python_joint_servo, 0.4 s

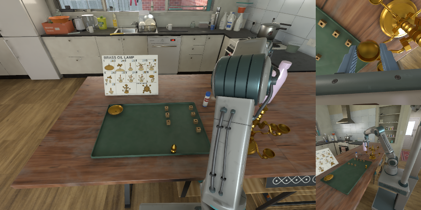R joints 0 27 -39 80 17 81 1, 535 -227 1142, -2 3 -100, -64 -77 -1, 40. Torso joints 521. Base. Camera 8 150 1542, 76 0 -65, -1 -100 0
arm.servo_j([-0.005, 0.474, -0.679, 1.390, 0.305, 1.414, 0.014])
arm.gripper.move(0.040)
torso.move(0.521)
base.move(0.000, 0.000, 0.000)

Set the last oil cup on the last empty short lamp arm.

arm.servo_j([0.306, 0.668, -0.642, 1.055, 0.378, 1.564, -0.178])
arm.gripper.move(0.030)
